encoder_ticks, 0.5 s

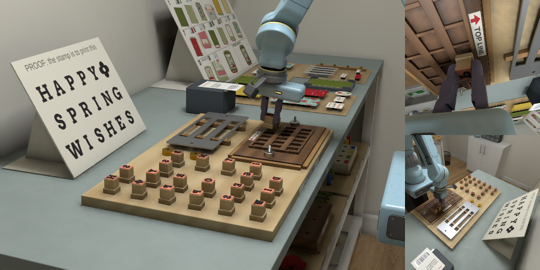R joints 11 27 6 127 -25 25 95, 473 -63 901, 10 -9 -99, 99 0 10, 19. Torso joints 507. Camera 135 1246 1287, 34 -89 -31, -93 -36 2
2175,2352,2111,3489,1761,2331,3127,19,507

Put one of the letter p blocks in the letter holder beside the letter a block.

2149,2368,2083,3496,1752,2300,3158,15,507
